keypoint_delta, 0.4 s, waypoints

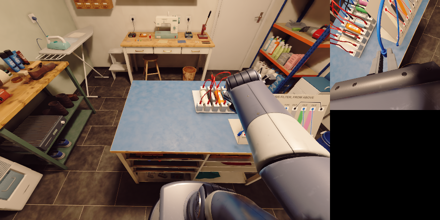R 310 371 355, 49 77 40, 62 1 -79, 13. Base. Camera 692, 0 74 68, 100 0 0

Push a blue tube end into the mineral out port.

R508476476536469506520467526 B500500500
